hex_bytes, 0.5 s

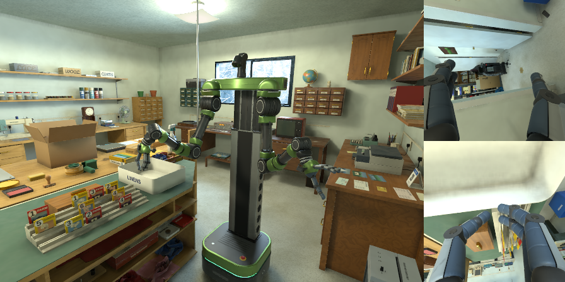R -419 448 1257, -12 94 -31, 82 -8 -57, 13, tips 0 -15 145, 12 14 146, -12 14 147. L 520 391 912, 31 31 -90, -10 95 29, 126, tips 0 75 145, 12 -74 147, -12 -74 147. Base. Camera 587, 0 22 98, 100 -1 0

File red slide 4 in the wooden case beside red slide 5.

35FB3E9D27E27A4804E65800800800800800800800800800800800800800800800000800800800800800800800800800800800800
